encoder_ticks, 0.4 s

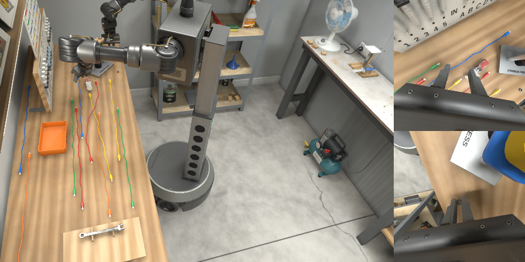R joints 91 26 -126 75 -55 9 22, 594 -294 901, 1 -1 -100, 87 50 0, 12. L joints 94 19 -117 100 -51 -26 -28, 600 118 973, 45 -12 -88, -26 -97 0, 43. Torso joints 839. Base. Camera -222 1304 2050, 7 -68 -73, -97 -22 12
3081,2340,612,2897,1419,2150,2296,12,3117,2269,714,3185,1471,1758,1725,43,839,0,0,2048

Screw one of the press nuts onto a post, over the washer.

3191,2382,624,2986,1354,2188,1787,7,3117,2270,713,3186,1472,1756,1725,43,840,0,0,2048
